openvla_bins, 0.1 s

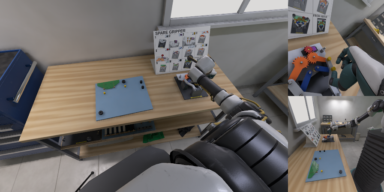R 384 -111 840, 3 57 82, 76 -54 35, 12, tips 18 27 107, 18 65 107, 7 44 68, -10 41 59, -22 41 53. Base. Head -31 53. Camera 1493, 0 -59 -80

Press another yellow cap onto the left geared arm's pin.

117 127 127 128 127 126 28 128 128 128 128 128 128 128 129 129 128 128 128 128 128 128 128 128 128 128 128
